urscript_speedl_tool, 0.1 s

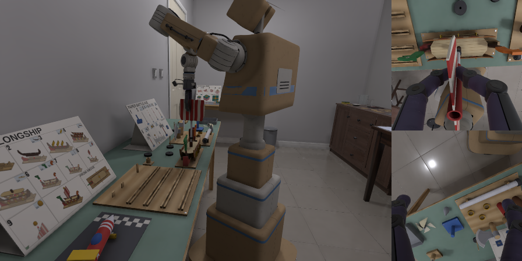R 275 109 1476, 0 100 0, -63 0 -78, 126, tips 0 -74 146, 0 74 147. L -37 162 1087, -2 100 -3, 19 3 98, 0, tips 0 4 145, 0 -8 146. Base. Camera 423, 0 25 97, 100 -2 0

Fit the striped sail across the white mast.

speedl(in_tool([0.000, 0.000, 0.000, 0.00, 0.00, 0.00]), a=5) # right
rq_move(0) # right
set_thumb([0.000, 0.000, 0.000]) # right
set_index([0.000, 0.000, 0.000]) # right
speedl(in_tool([0.000, 0.003, 0.116, 0.03, -0.01, 0.09]), a=5) # left
rq_move(255) # left
set_thumb([0.000, 0.000, 0.000]) # left
set_index([0.000, 0.000, 0.000]) # left
set_base([0.000, 0.000, 0.00])
